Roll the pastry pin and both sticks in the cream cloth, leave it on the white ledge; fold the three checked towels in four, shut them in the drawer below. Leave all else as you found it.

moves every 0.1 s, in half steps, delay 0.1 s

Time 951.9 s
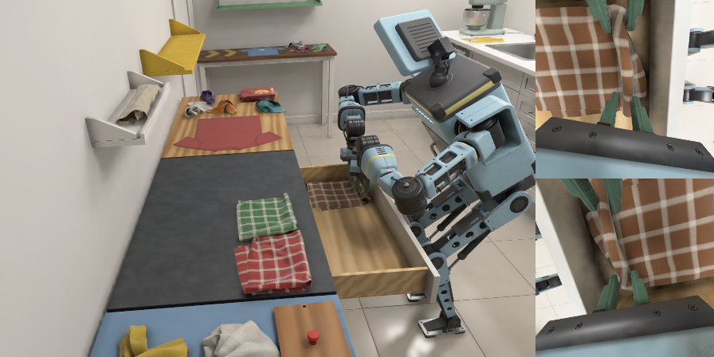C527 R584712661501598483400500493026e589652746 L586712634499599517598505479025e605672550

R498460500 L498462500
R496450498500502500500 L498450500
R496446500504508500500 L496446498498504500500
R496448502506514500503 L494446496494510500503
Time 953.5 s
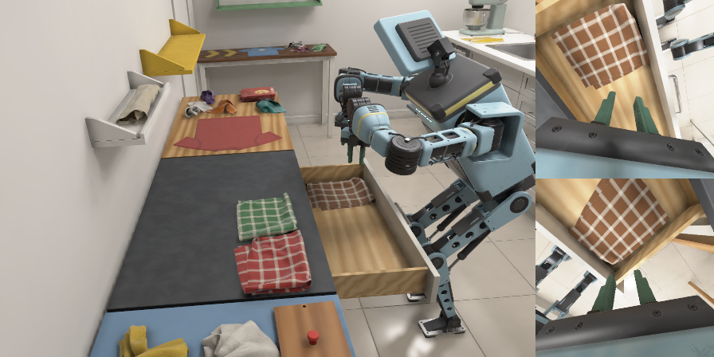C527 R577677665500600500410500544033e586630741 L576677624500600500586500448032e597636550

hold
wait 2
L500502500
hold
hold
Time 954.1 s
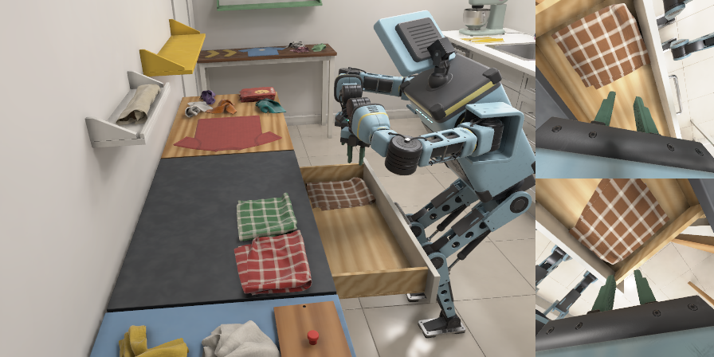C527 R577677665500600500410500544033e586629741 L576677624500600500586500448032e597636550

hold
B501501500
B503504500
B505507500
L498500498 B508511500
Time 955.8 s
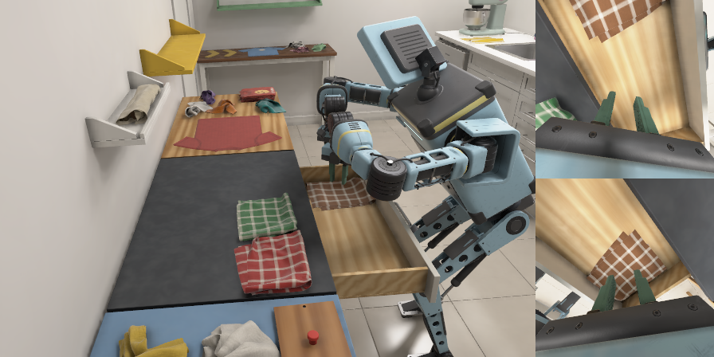C527 R553677625500600500410500544033e562629700 L552677583500600500586500448032e572636509

B526538499
B526537499
B525536500
B524535500
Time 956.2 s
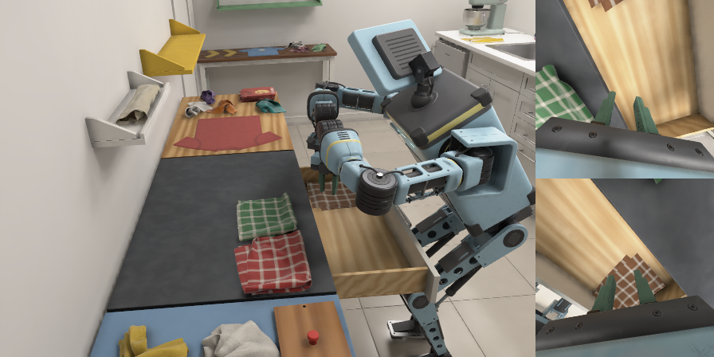C527 R543677607500600500410500544033e552629683 L541677566500600500585500448032e562636492

B523534500
B522532500
B520529500
B518526500
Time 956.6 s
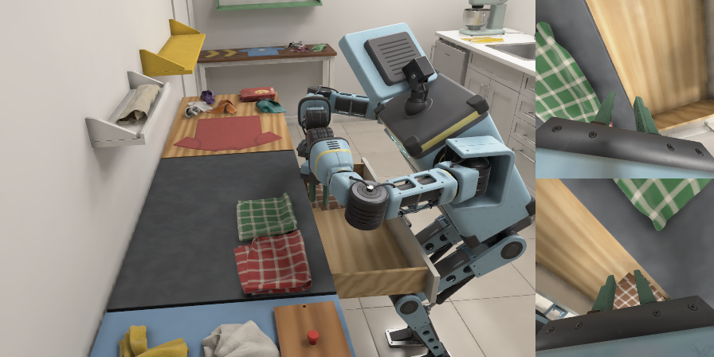C527 R534677592500600501410500544033e543629668 L533677551500600500585500448032e553636477

B516524500
B514521499
R500500500 B512517499
B510514500
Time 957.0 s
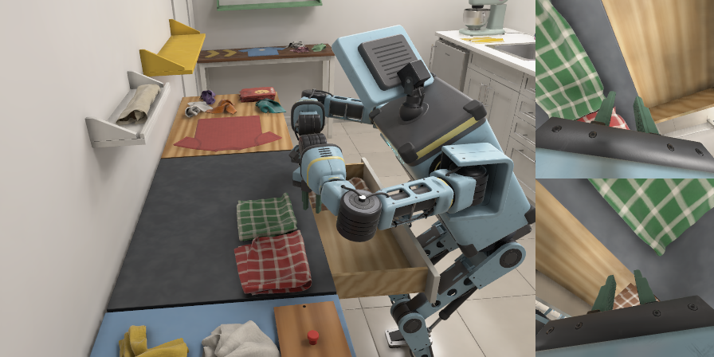C527 R528677583500600501410500544033e537629658 L527677541500600500585500448032e547636467

B507510500
B504506500
hold
hold
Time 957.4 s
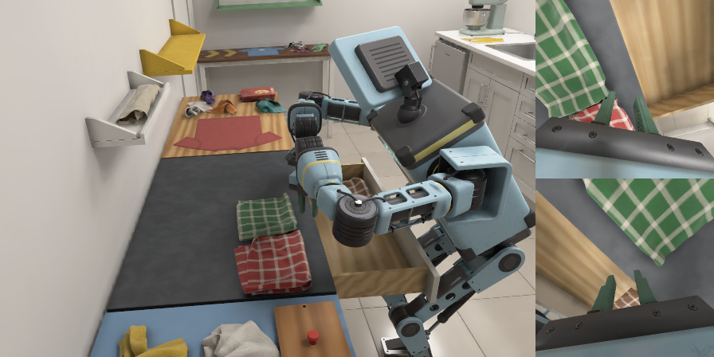C527 R526677580500600501410500544033e535630655 L525677538500600500585500448032e545636464

hold
hold
hold
R496500494498512504504 L486500498500510500504
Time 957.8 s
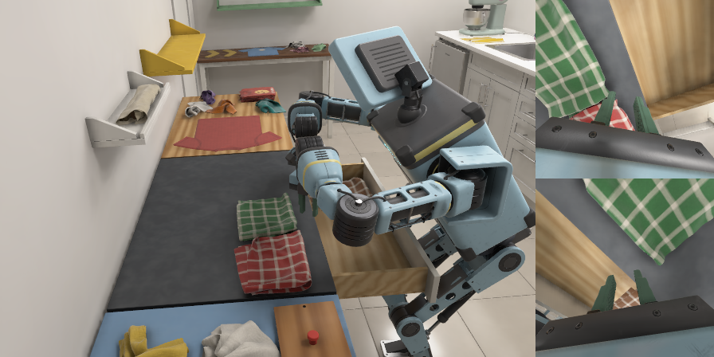C527 R526677580499600500411499545033e536630655 L525677538500600500585500447032e546636464

R494500488498526506508 L472498493500522500507
R493500480498530506500 L460498491500526500500
R489500474498530508500 L452500491500526500504
R487500472496530508500 L448500491500526500500
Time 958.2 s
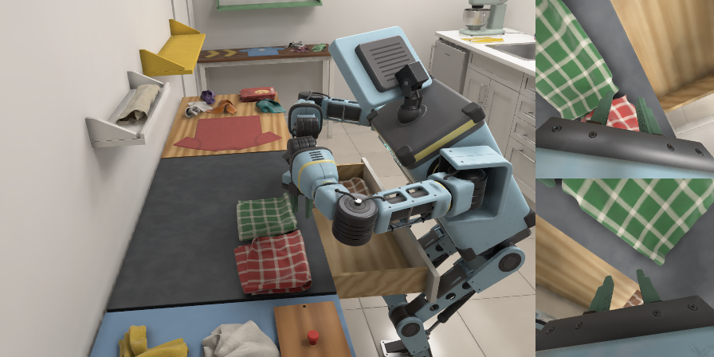C527 R524677576495600499422496562041e534629652 L517677537500600500575500433043e545636465

R487500468496530508506 L444498491500526500503
R485498464498530508500 L440498491500526502500
R485498462498530508503 L440500491500526502503
R485500462496530508500e493488466 L442500493500524500500
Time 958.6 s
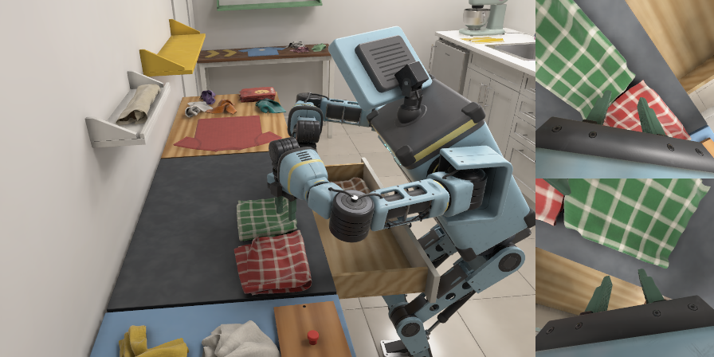C527 R521677567489599499441494580050e532628644 L502677535501600500558500418049e543636469

R485500460496530508500 L444500495500524500500
R483500458496528508500 L450500497500528500500
R481502452494528508504 L452500499500528500504
R479504445492530508500 L452504501502528498500
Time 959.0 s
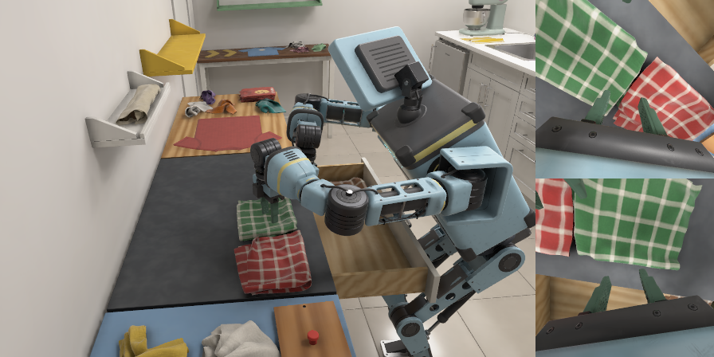C527 R517677558484599499458494591054e531627635 L492677534502600500542499409053e541635475

R478506439494528508500 L452506505502530496500
R478506437494528510500 L454508509500530496500
R477506441492528510504 L458508509500530496504
R481506454492528510500 L468508507502530496500
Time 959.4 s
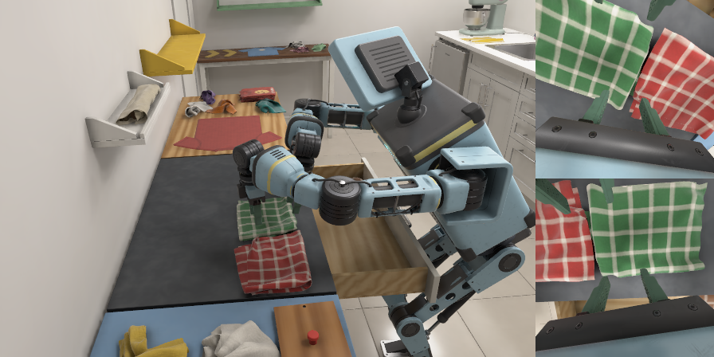C527 R512679545478598498480497598058e530628622 L482678536506600500520499402057e539634487

R487504466494526508500e503496468 L478506505502528498500
R493502480496516506500 L490502504500516500500
R498500494498506502500 L498500502500506500500
hold
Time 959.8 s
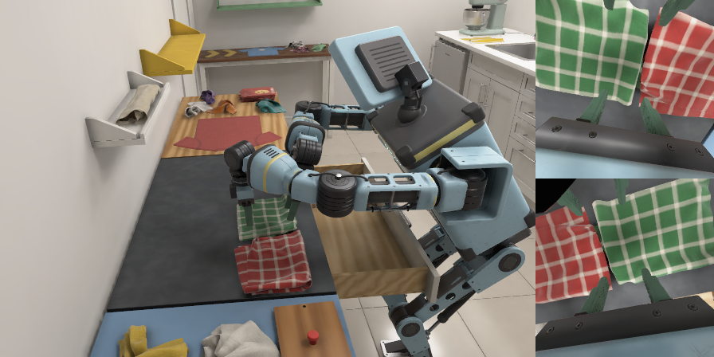C527 R510679540474597498493500600058e530627617 L479679537507600500507500400057e538634492

hold
hold
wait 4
R506510508500500500487 L512510514500498500487
R510522514500500500478 L521524527500498500478
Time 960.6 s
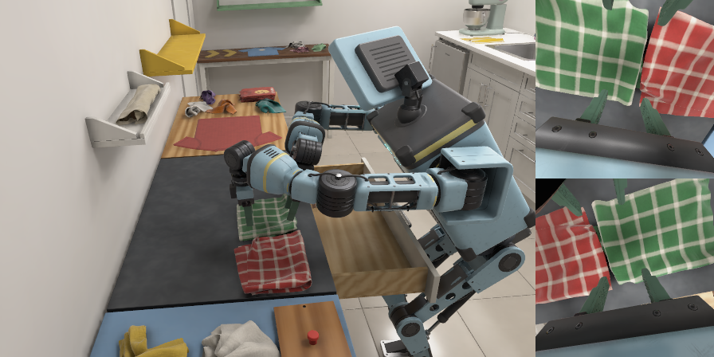C527 R510679540474597498493500600058e530628618 L480679537507600501507500400056e538635491

R510534516 L521534525
R506540510 L516540516
R504544506 L510546510
R502544504 L504544506
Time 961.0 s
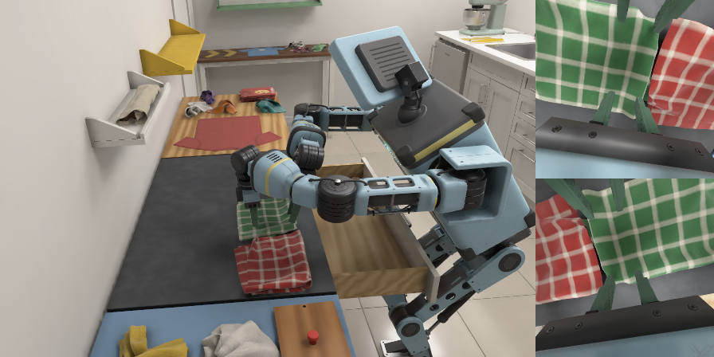C527 R512689543474597498493500600036e529633621 L484689542507600501508500400035e538640490

R502528502 L502526502
hold
hold
L500500500
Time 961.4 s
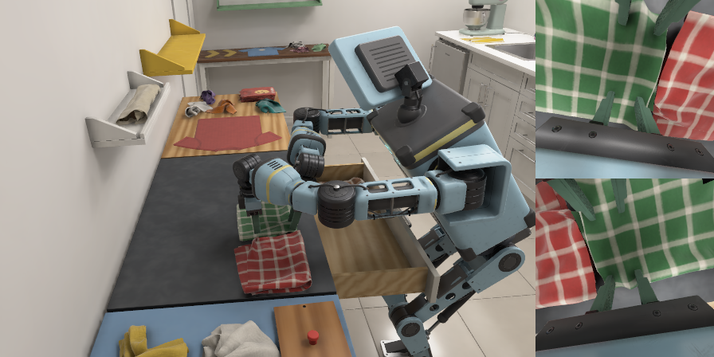C527 R513692543474597498493500600036e529635621 L484692542507600501508500400035e539641490

R498502500 L500502500
L500504500
R500504500 L500506500
R500506500 L500506500
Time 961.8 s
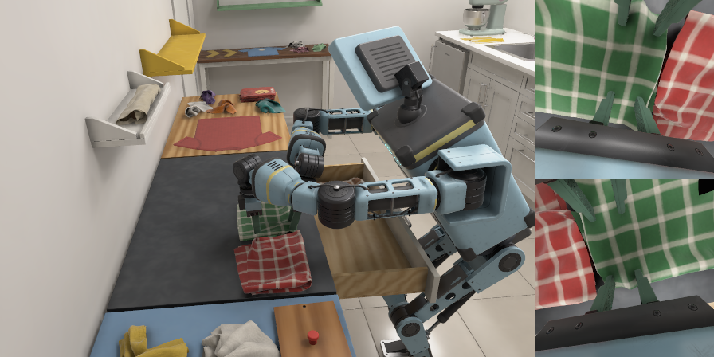C527 R512692543474597498493500600036e529635621 L484693542507600501508500400035e539642490

R498506500 L500506500
R498504500 L500506500
R498504500
R498504500 L502504500
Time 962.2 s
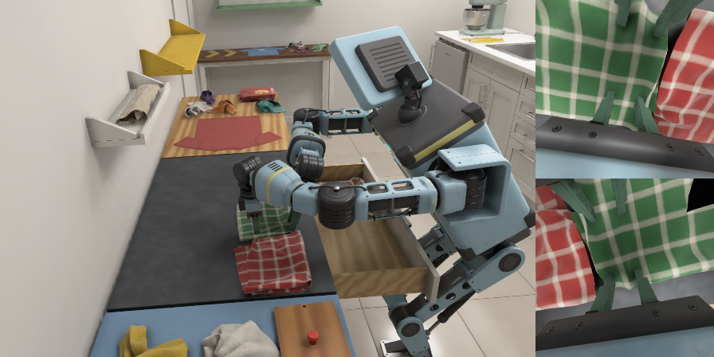C527 R512693543474597498493500600036e529636621 L484694542507600501508500400035e539642490

R500506500 L502506500
R500506500 L500506498
L500506498
R498504500 L500506500
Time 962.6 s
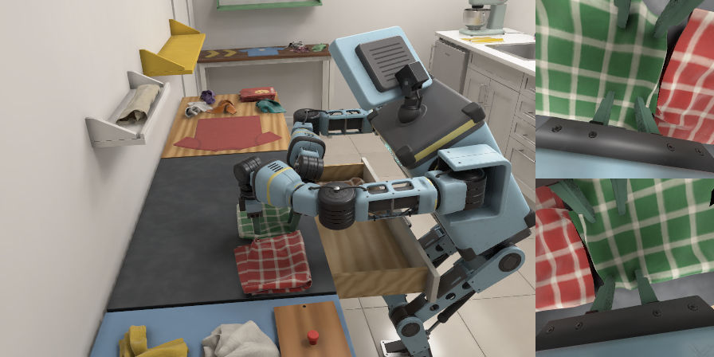C527 R512694544474597498493500600036e529636621 L485694542507600501508500400035e539643490

R498504506 L500506506
R498504512 L498506512
R498504516 L498506518
R498504518 L498504518
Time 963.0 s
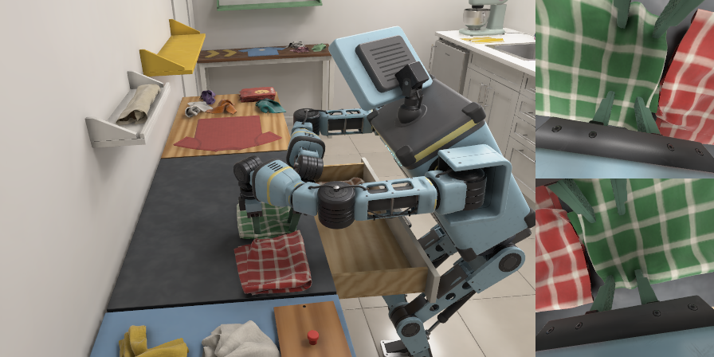C527 R512694545474597498493500600036e529636623 L484694544507600500508500400035e538642492

R498504518 L500504518
R498504518 L500506518
R498504518 L498504518
R498504518 L498504518
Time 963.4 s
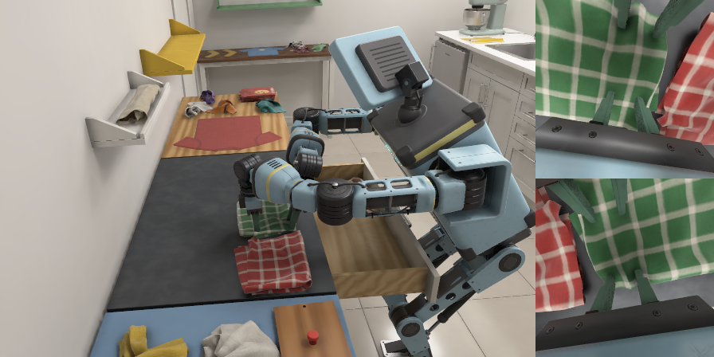C527 R511694549474597498493500600036e529637627 L484694548507600500508500400035e538642496

R498504518 L498506518
R498504516 L498506516
R498504512 L500504512
hold
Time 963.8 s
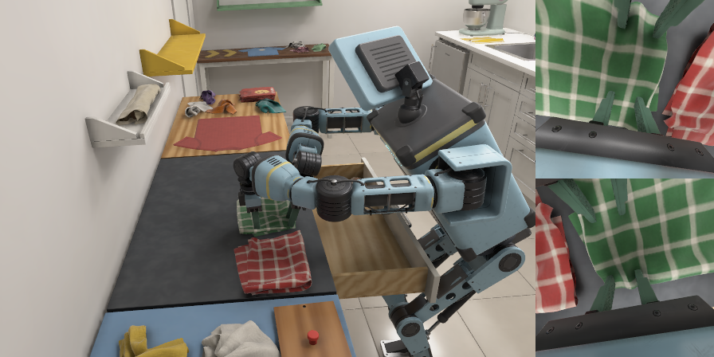C527 R511694552474597498493500600036e529637630 L484694551507600500508500400035e538642499

hold
hold
R498482508502498500504 L496486500500502504504
R494460518502498500507 L494466496500502506506
R489456532 L492464492500500506500
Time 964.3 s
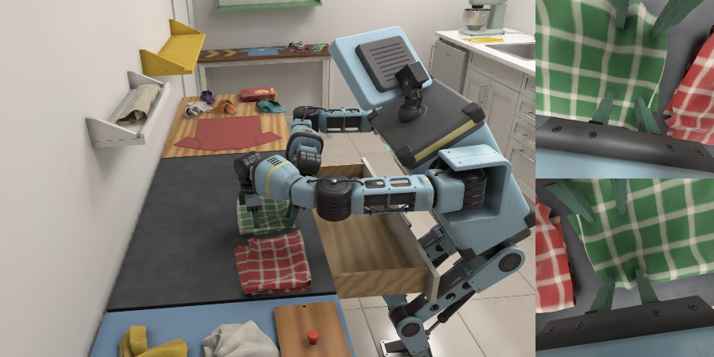C527 R511692554474597498492500600043e530635631 L483692551505600500507500400041e538640498

R487466546500500498503 L492474492500500506500
R478476567e510486564 L490482490500500506500
R468480587500500498503e516484576 L486484488500500506505
R462484595 L484488488500500506500
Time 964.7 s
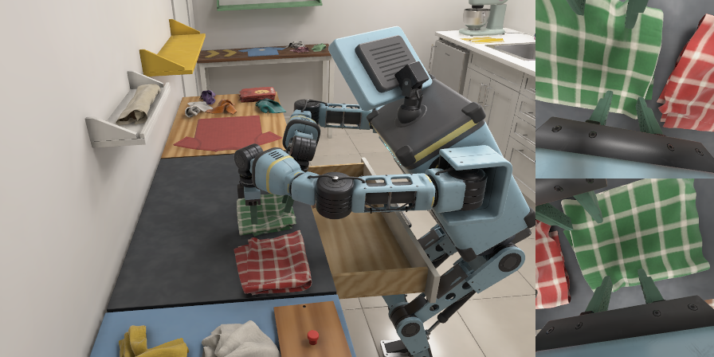C527 R507685566475597498492500600049e532631645 L481686549500600500507500400046e538638496

R458488593500502498504 L484492488500500506500
R454492581 L484496488500500506500
R448496563502500498500 L484498488498500506500
R431502544502500496500 L484500488498500506500
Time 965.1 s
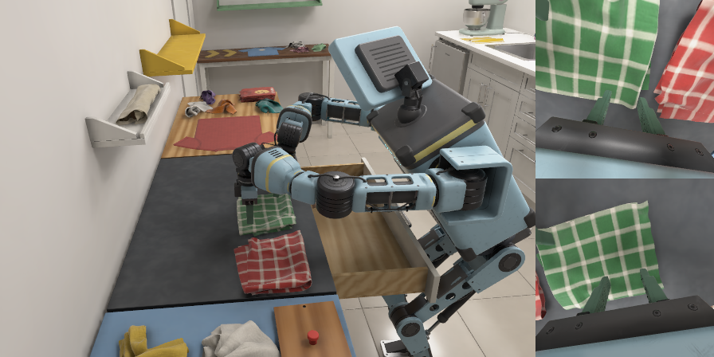C527 R497682585475597498493500600053e537632658 L478685546496600500507500400046e538637494

R413508532500500496504e494504488 L484504488500500506503
R403512522500500496500e489504472 L484506486500500506500
R404514516e483508458 L486508488500500504500
R430520510502500498500e485508460 L490512492500500504500
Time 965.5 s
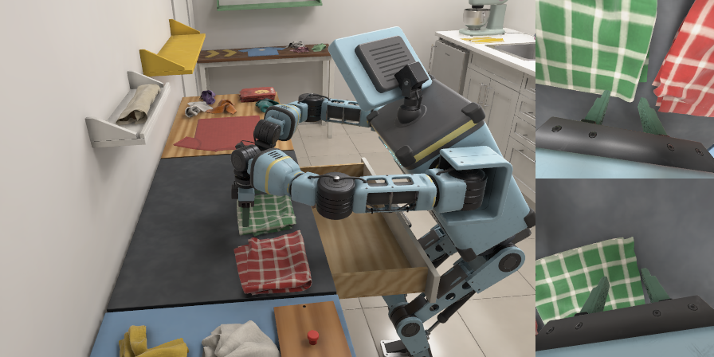C527 R478684592479598498492500600057e534633653 L474685543491600499507500400049e538637493

R458524505 L494516496500500504500
R478532501 L498522498
R492536500 L500526500
R498522500 L500518502
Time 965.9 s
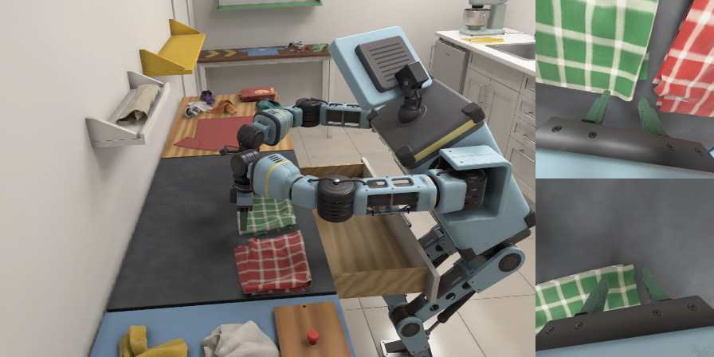C527 R469690593480598499492499600057e533636649 L473690542490599499507500400049e538640492

R500508500
hold
hold
R500504492 L498506498
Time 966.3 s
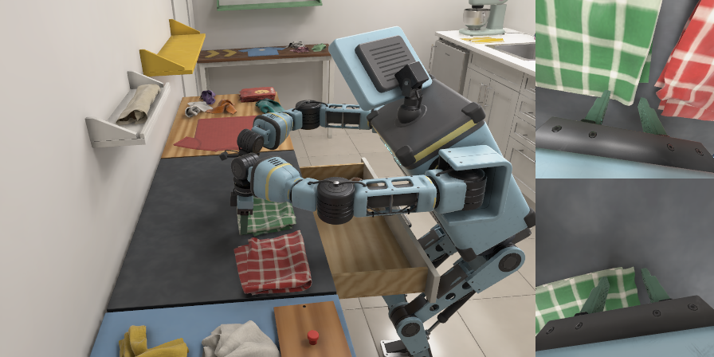C527 R469692593479598499493499600057e533637649 L473691542489599499507500400049e538640492

R500508486498500500500 L498512498
R498506488
L500504500
hold
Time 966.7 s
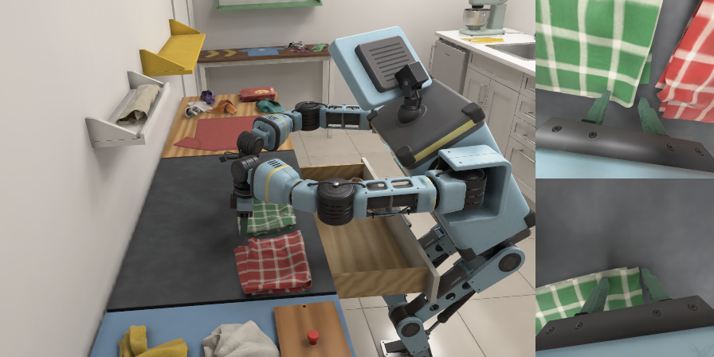C527 R469693591479598498493500600057e532638647 L473693542489599499507500400049e538641492

L500500500
hold
R500504500 L500502500
R500506500 L500506500
R498508500 L498508500
R498508500 L498508500
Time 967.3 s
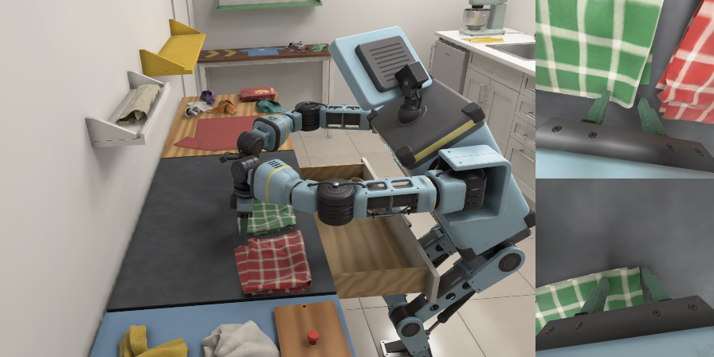C527 R468694591479598498493500600057e532638647 L473694542489599499507500400049e538641493

R498508500 L500508500
R498510502 L500508500
L498510500
hold
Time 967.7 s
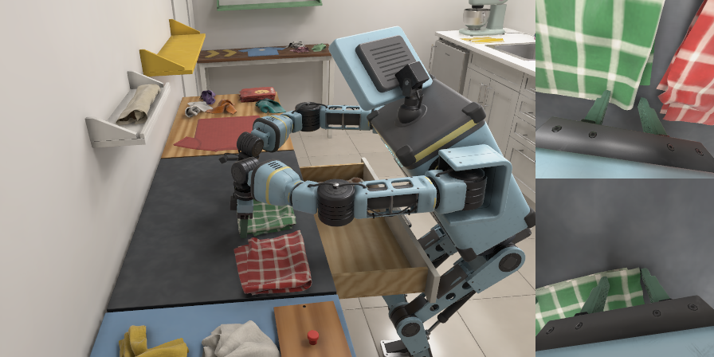C527 R468694591479598497492501600057e533638647 L473694542489599500507501400049e538642493

hold
R500510500502502500497 L498510500498500498496
R500510498 L498510502
R498510498502500498495 L498510502498500500496
hold
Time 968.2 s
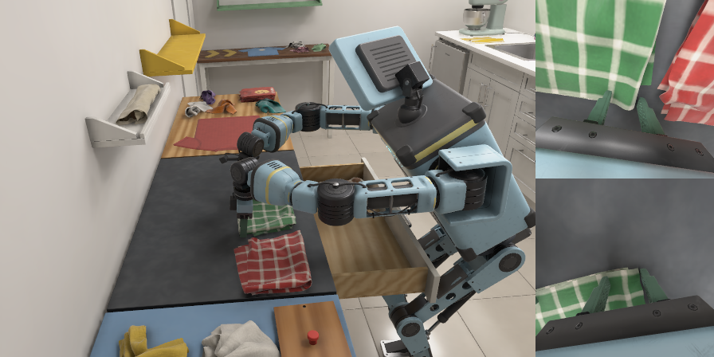C527 R468694590479598497493501600049e532639647 L473694543490599500507501400042e538642494

R500510500502500500495 L500510500498500500496
R500510498
R500510500502500500495 L500510500498498500495
R500510498
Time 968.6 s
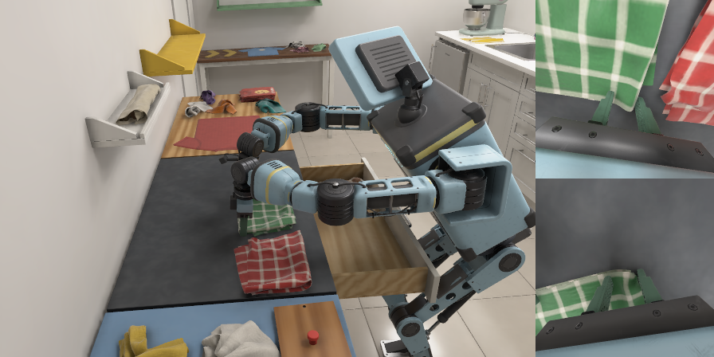C527 R468694589479598497493501600039e532639647 L473695544489599500506501400033e538642494

R500512500502500498495 L498510498498500498496
L498510500
R500510502504500498495 L498510500498500500496
R500510500
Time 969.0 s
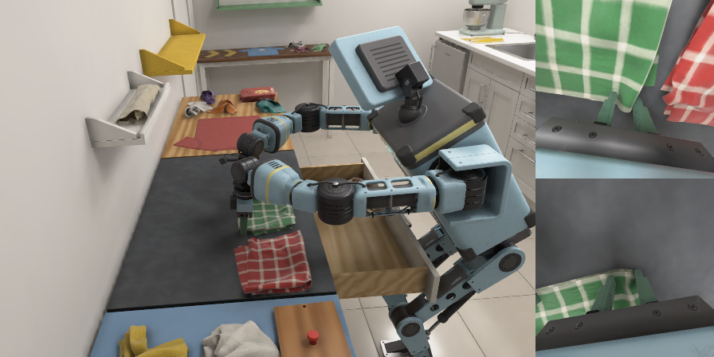C527 R469694588479598497492502600030e532639646 L473695544489599500507501400025e538642494

R498512502502502500495 L500510498498500500495
R498512500 L498510500
R500512500502500500494 L498510500498500498496
R500510500
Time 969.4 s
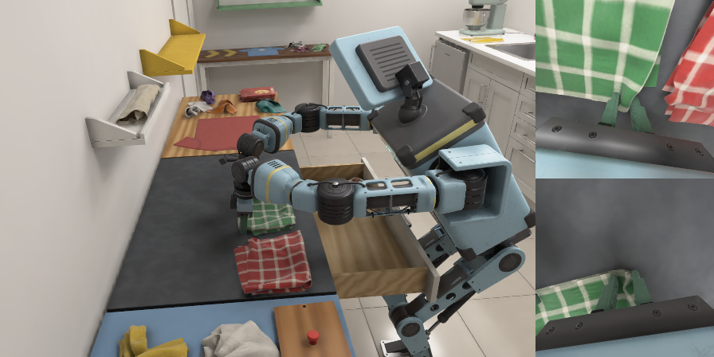C527 R468694588479598497493501600020e532639645 L473695545489599500506501400017e538642495

R500510500502500498495 L498510498498498500496
R500512498 L498510500
R500512496502500498495 L498510500498500500495
R500510496
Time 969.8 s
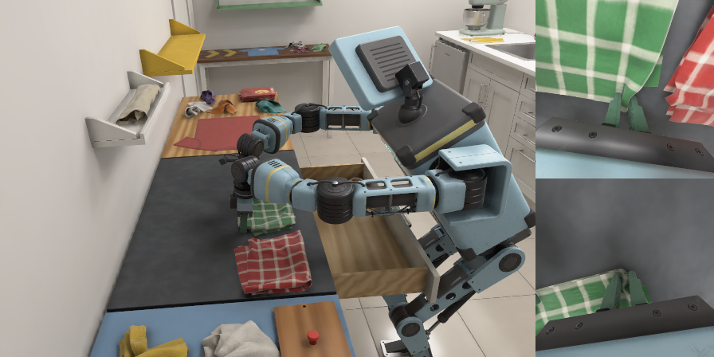C527 R468694587479598498493500600011e532639644 L473695545489599500507501400012e538642496

R500510498500500500497 L498510500498500498495
R500510496 L498510502
L498510502498500500494
R500512496
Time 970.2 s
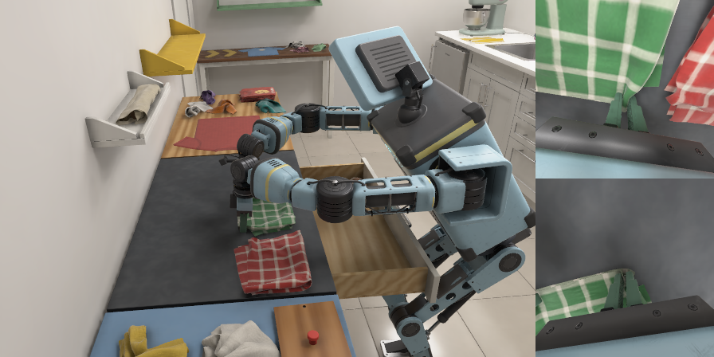C527 R469694587478598498493500600007e532639644 L473695546490599499507500400010e538642497

R500512496 L500510502500500500495
L500510502500500500495
L498510500500500500495
hold
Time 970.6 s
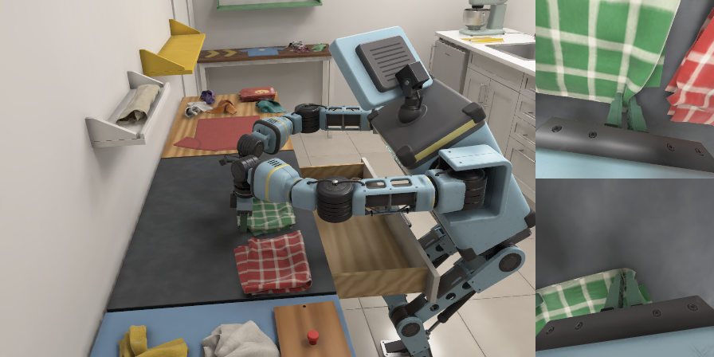C527 R469694587478598498493500600007e532639644 L473695546489599499506500400010e538642497

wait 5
R502498498 L502496500500498502500
R506482496500500500500 L506480500500498504500
R510464496500500502495 L510462498500498504500
R516452498 L516450500500500504500
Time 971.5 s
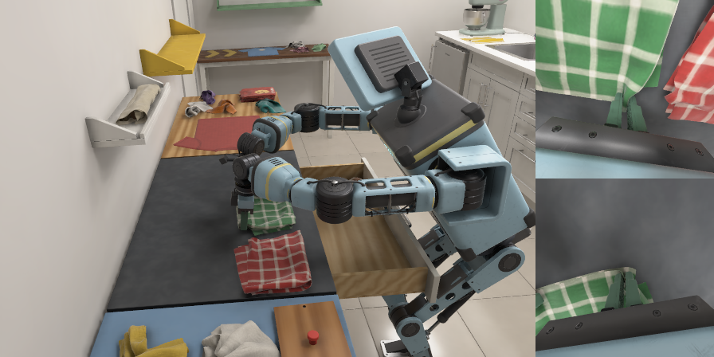C527 R470690586478598498493500600003e532637645 L474690546487599499507500400010e538639493

R520446498500500502500 L520448500500500504500
R520448500500500502500 L522448501500498506500
R522450501500500504500e506472516 L524450501500498506500
R526452501500500506500e509470522 L526452503500500506500
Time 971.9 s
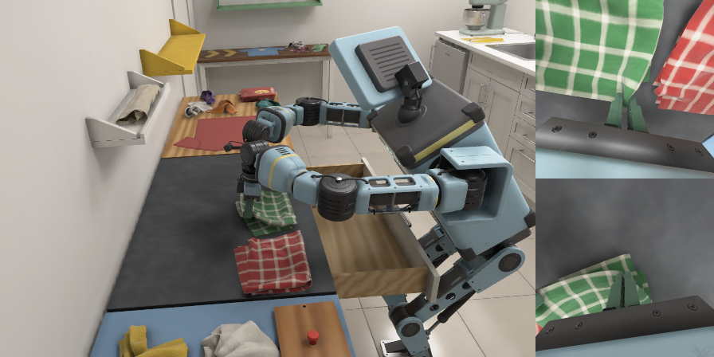C527 R475677586475597498493500600003e533631648 L479677546482598499508500400010e539634488

R532452503500500506500 L532452503498500506500
R536452503500500506500 L538450503498500508500
R542452503500500508500 L544452503500500508500
R546454503498500508500 L548452503500500508500
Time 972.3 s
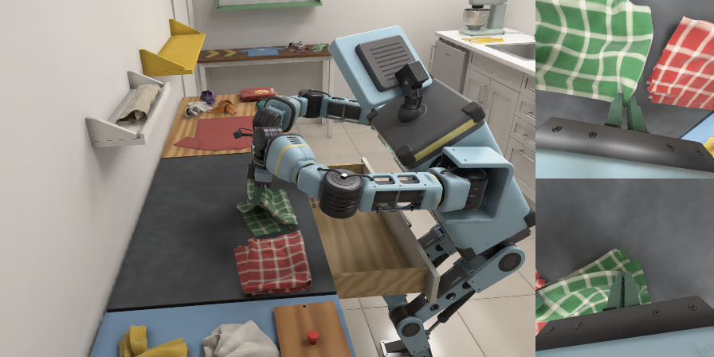C527 R483668586470595498493500600003e535626654 L487668546476597498508500400010e540628482

R550458503498500508500 L548458505500500506500
R550464503500500508500 L550464505500500506500
R548470503500500506500e513478520 L550472505500500506500
R550478503500500506500e513480520 L550478503500500506500
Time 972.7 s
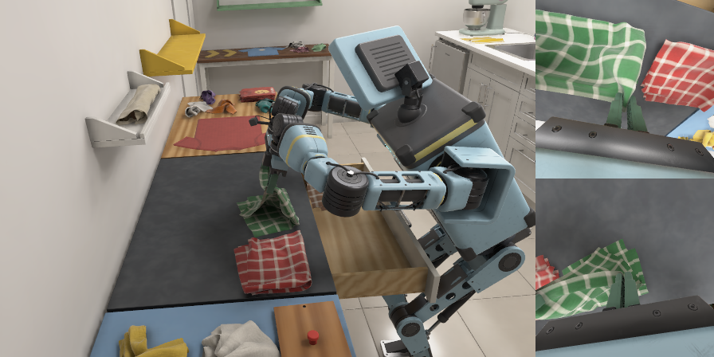C527 R495659587464593497493500600003e539622660 L499659547470595498508500400010e542625477

R554482505e513486522 L554482505500500504500
R558484503500500504500 L560484507500500504500
R560488503500500504500 L562488506498500504500e506480492
R562488504500500504500 L560486505e512458488
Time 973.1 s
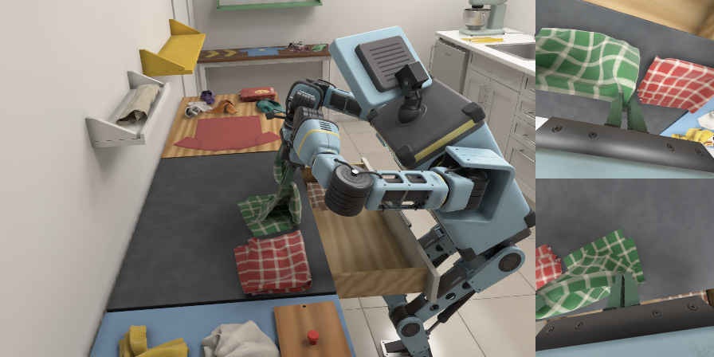C527 R507656588460592497493500600003e541619664 L511656548466594497508500400010e543621474

R558490505 L558490505500500502500e510466492
R552492503500500502500 L552492505500500502500e506482494
R540494501498500504500 L540494503500500504500
R528496503498500504500 L530496503
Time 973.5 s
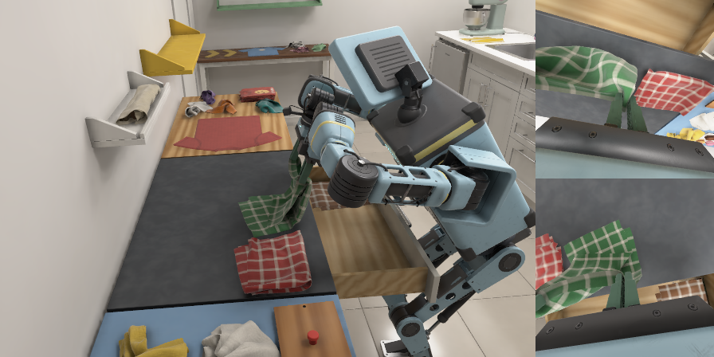C527 R518654589458591497493500600003e543617666 L522654549464593497508500400010e545615473

R514498502 L516498502
L504500500500500500500
hold
R500500498
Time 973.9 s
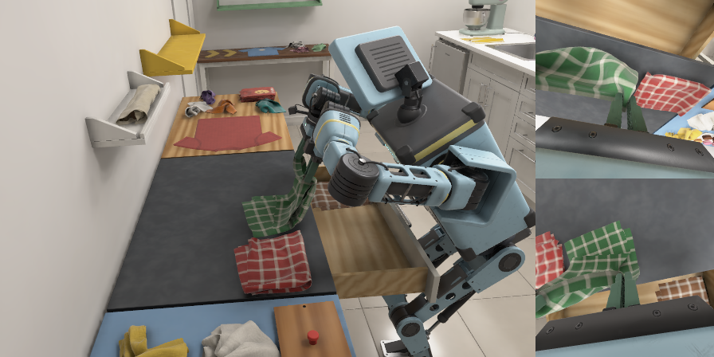C527 R520654589457590497493500600003e544617667 L524654549463593497508500400010e545615473

hold
R500500500
R498502500500500500516
R496512502502500498500 L502500498
R494522504502498494519 L506500496500502502500
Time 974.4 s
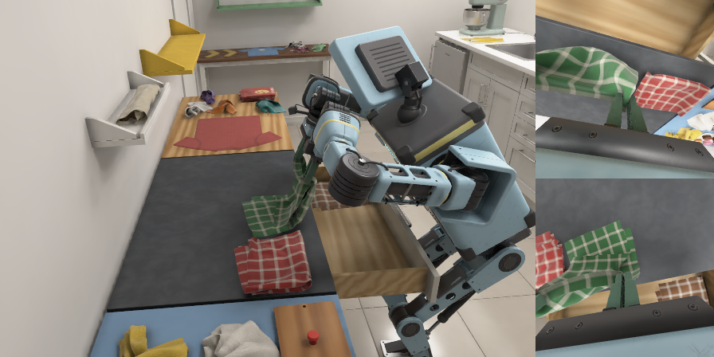C527 R520655589457590497493500600012e543617666 L524654549463593497508500400010e545615473

R490518502504488494500 L506500496
R486508500506476494504 L504498496500500500500
R482504496506470492500 L504498496500500498500
R478502493506470492504 L504500496500500498500
